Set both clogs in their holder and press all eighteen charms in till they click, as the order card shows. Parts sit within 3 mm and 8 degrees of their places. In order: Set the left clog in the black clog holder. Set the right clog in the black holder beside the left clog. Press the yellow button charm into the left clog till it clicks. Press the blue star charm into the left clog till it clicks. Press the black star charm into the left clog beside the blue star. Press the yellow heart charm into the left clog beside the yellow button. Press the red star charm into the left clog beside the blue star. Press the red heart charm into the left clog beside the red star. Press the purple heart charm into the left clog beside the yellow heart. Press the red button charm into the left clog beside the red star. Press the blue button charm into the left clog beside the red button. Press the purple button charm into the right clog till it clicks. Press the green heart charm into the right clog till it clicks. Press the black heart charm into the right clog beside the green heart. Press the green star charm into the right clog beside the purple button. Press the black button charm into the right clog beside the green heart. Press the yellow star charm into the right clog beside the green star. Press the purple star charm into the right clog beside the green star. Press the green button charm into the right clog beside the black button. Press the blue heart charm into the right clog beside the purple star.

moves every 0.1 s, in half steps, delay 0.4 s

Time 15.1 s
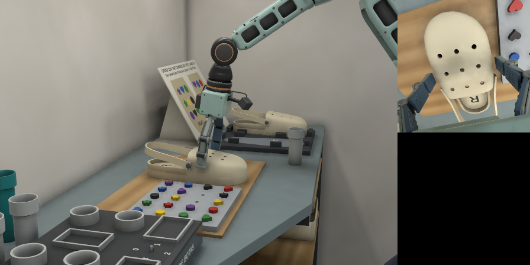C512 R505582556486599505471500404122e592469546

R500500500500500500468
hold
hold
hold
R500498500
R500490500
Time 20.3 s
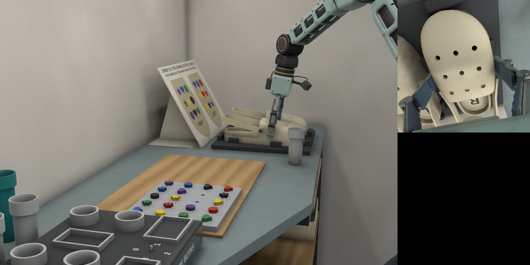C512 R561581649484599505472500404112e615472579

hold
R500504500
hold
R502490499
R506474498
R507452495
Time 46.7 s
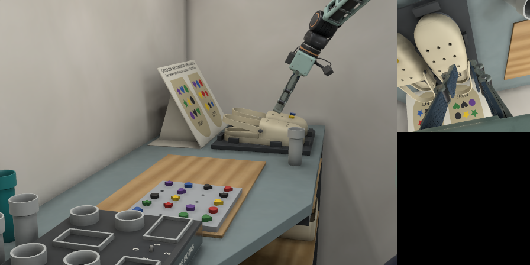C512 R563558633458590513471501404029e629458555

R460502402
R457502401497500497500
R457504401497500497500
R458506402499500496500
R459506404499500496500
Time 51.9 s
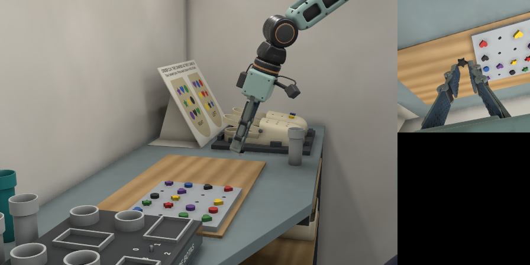C512 R524565540468594508472499404020e624456536

R544488599503500503500
R545490601
R543490601503500503500
R543492601503500503500
R545492601501500504500
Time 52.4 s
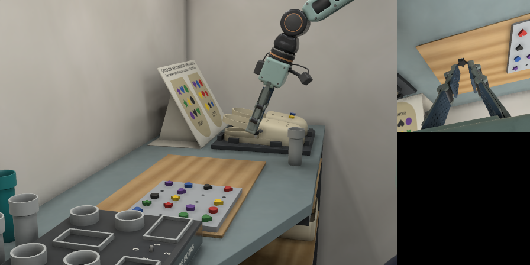C512 R536560568465593509472499404020e634454534

R543494601501500504500
R543496601503500503500
R543496601503502503500
R543496601503502503500
R544498603501500504500
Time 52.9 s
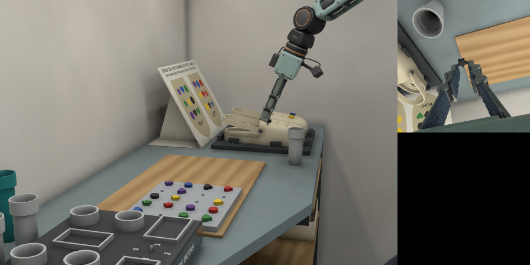C512 R549557596462592510472499404020e635455537

R545500605501500504500
R543502601503500503500
R543502601503500503500e494518564
R544502603
R542504604501502504500
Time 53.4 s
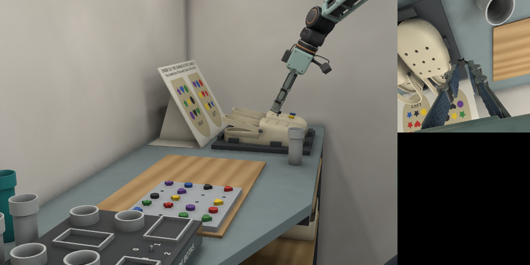C512 R561556625458590512472499404020e630456548

R542506604
R544510603
R539514596503500501500
R530520583
R524526566
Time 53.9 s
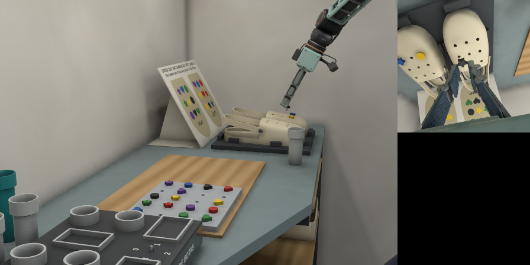C512 R573557653456589512472499404020e628462567

R513530542
R503528520
R495518504
hold
R499502498
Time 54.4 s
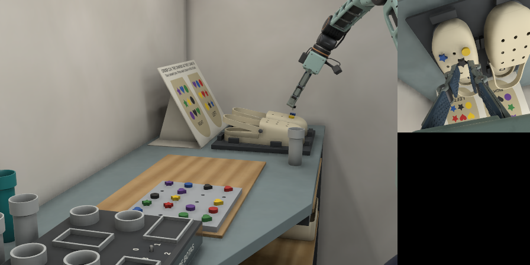C512 R582561678455589512473500404020e628473586

hold
R500500500
R500500500
R499506498
R499510498
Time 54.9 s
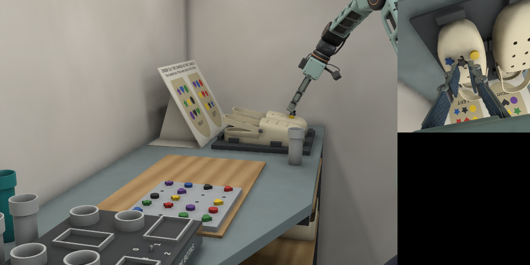C512 R582566680455588513472500404020e627475588

R498512501
R500510500
R500506500
hold
hold
hold
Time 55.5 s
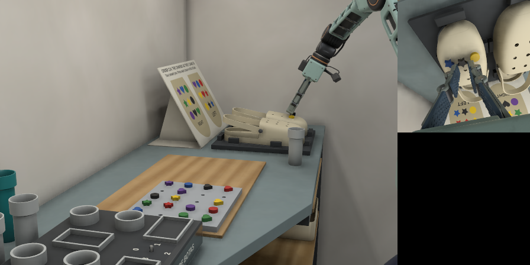C512 R582568680455588513472500404020e627476589

R500500500
R500498500
hold
R500498500500500500510
R500500500500500500506
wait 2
R500498500500500500504
R502492499
R504486499
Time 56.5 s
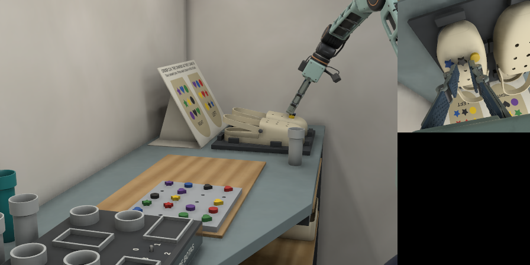C512 R582568680455588513472500404026e627476589

hold
R501496502
R501498502500500500470
R500500500
hold
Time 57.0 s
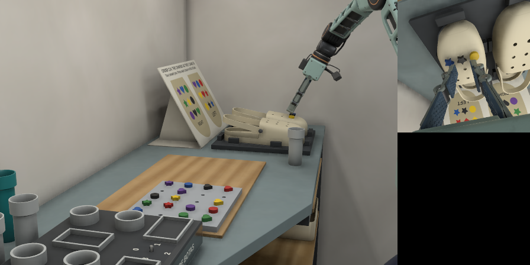C512 R583566680455588513472500404030e627475588

hold
hold
hold
hold
R498510501
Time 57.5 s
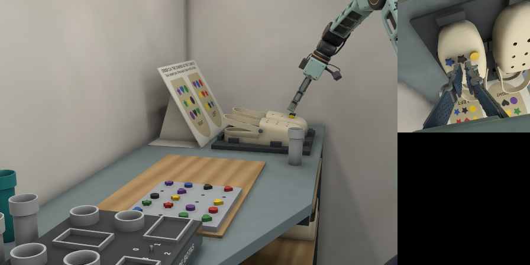C512 R583566680455588513472500404002e628475588

R496522501
R496532501
R498532501
R499532498
hold
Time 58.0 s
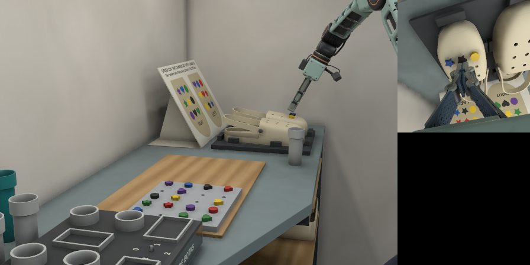C512 R583567680455588513472500404000e627475589

hold
R499514498
R501496497
R503480497
R503464490500500500530
R491462463
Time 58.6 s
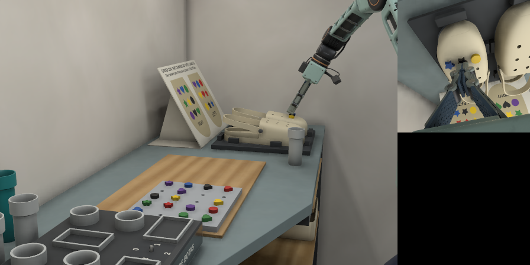C512 R582569680455588515472502404000e627476589

R477468432
R465474410
R463482403
R459488398497500499500
R459492400
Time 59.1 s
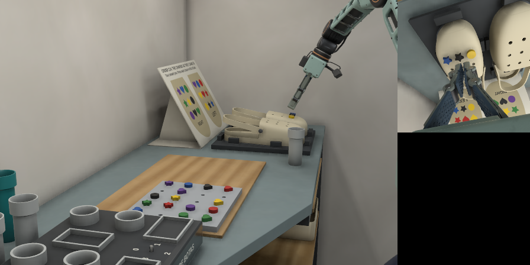C512 R582563677455588513472500404009e628472585

R459494398497500497500
R459496398
R457496399499498496500
R457498401499498496500
R457500401497500497500
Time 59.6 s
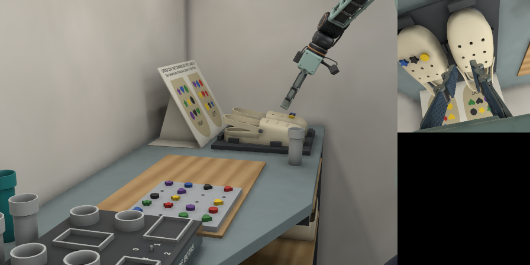C512 R571558650455588514471501404030e628461564

R457500401497500497500
R459500400499500496500
R457502399499500496500
R457502401497500497500
R457502401497500497500
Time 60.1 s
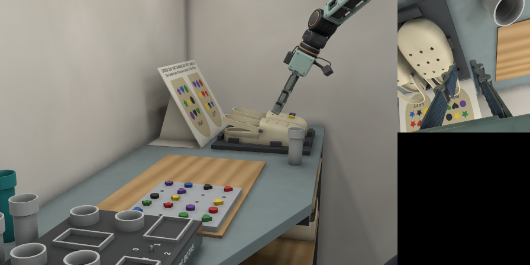C512 R560557622458590513471500404030e632456546

R457504399497498497500
R458506402499498496500
R458508402498500494500
R457506399
R454508397497500497500
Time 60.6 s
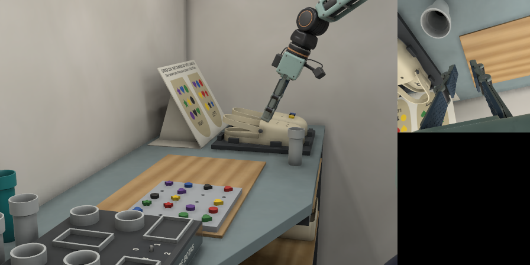C512 R549558597461591512471500404030e636454535

R457510399497500497500
R456510401497500497500
R457510401
R456512401497500499500
R457516399
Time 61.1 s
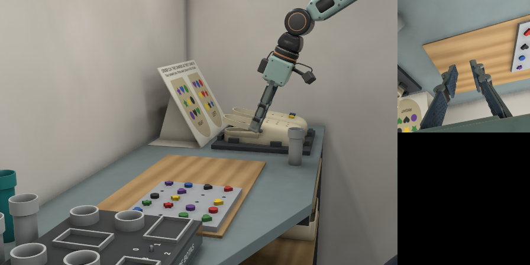C512 R536560566465593511471500404030e635454533

R456518401499500498500
R455520399497500499500
R456524403497500499500
R458526402
R460532408
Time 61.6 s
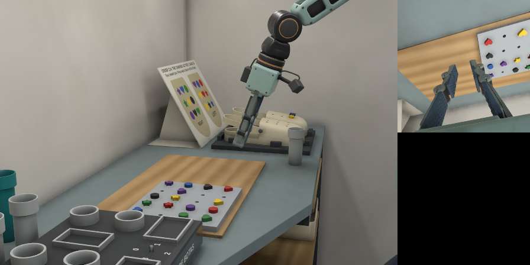C512 R524563538468594510471500404030e625456535

R464538417
R474544439
R482546457498500501500
R491538480
R496526495e482510504
